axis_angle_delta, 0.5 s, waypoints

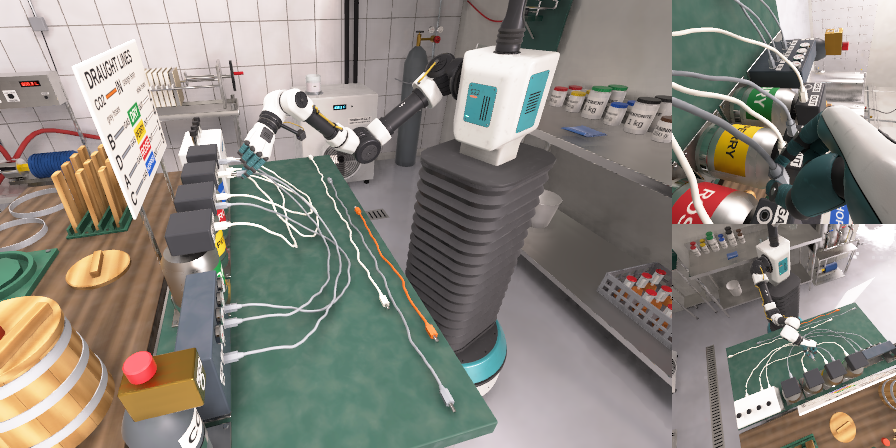R 676 -303 1036, 65 -25 -72, 37 93 0, 6, tips 15 31 124, 16 59 125, 6 45 62, -10 43 55, -22 42 50. Base. Camera 977 550 1444, -48 -67 -56, -81 59 -1

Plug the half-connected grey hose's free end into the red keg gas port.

position: 1.4 -2.7 -2.1; rotation: 0.22 0.92 0.33 3.3; gripper: 0.0; thumb: 0.3 1.7 -0.5; index: 0.2 -1.5 -0.5; middle: 0.0 0.0 0.0; ring: 0.0 0.1 0.0; little: 0.0 -0.1 0.1
base: 0.0 0.0 0.0
